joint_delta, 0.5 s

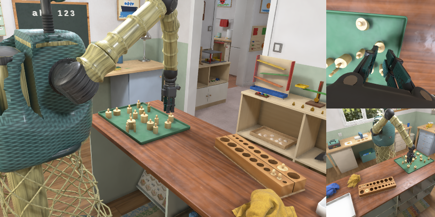R joints 129 -2 25 103 -34 -35 59, 693 7 132, -1 -1 -100, -21 -98 1, 24. Torso joints 694. Base. Camera -284 -1191 727, 57 74 -36, 80 -60 3

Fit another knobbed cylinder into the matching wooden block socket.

R466483489489490530512500 T501 B500500500
